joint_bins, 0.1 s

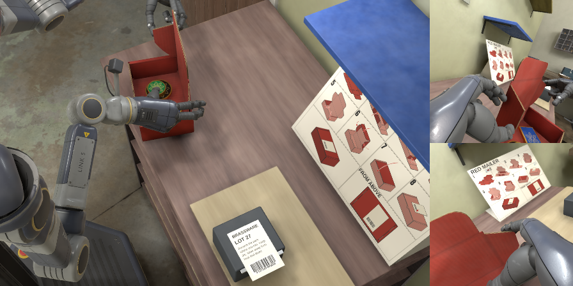R joints -57 10 2 103 -53 -76 122, 465 57 910, 65 50 -57, 62 -79 1, 96, tips 15 -12 123, 24 107 124, 7 106 125, -10 40 66, -22 39 59. L joints 41 58 -35 22 106 -106 -49, 526 283 907, -38 -81 -44, -78 54 -31, 42, tips 15 -18 124, 24 -74 125, 6 -75 125, -10 -40 67, -21 -39 59. Torso joints 559. Base. Camera 210 -648 1878, 24 48 -84, 90 -45 0

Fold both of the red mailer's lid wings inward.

126 127 126 129 130 128 127 255 128 128 128 128 128 128 128 128 128 128 128 128 128 128 128 128 128 128 128 128 128 128 114 128 128 128 128 128 128 128 128 128 128 128 128 128 128 128 128 128 128 128
